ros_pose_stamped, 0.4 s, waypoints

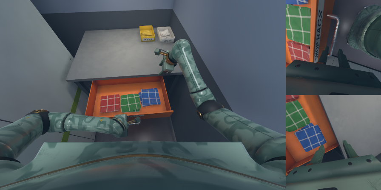R 591 -118 901, 34 26 -90, 94 -10 33, 60. L 268 109 746, 23 2 -97, -97 -9 -23, 30. Base. Head 0 60. Camera 133 0 1357, 50 0 -87, 0 -100 0
right_pose: {position: {x: 0.5905, y: -0.1177, z: 0.9006}, orientation: {x: 0.708, y: 0.672, z: 0.217, w: 0.026}}
right_gripper: {position: 0.0596}
left_pose: {position: {x: 0.2677, y: 0.1094, z: 0.7461}, orientation: {x: -0.732, y: 0.671, z: -0.081, w: 0.086}}
left_gripper: {position: 0.0302}
base: {forward: 0.0000, left: 0.0000, turn_left: 0.000}
head: {pan: -0.001, tilt: 1.048}

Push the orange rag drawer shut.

right_pose: {position: {x: 0.5905, y: -0.1179, z: 0.9004}, orientation: {x: 0.708, y: 0.671, z: 0.217, w: 0.026}}
left_pose: {position: {x: 0.2795, y: 0.1108, z: 0.7028}, orientation: {x: -0.731, y: 0.670, z: -0.088, w: 0.094}}
base: {forward: 0.0001, left: 0.0000, turn_left: 0.000}
head: {pan: -0.003, tilt: 1.047}
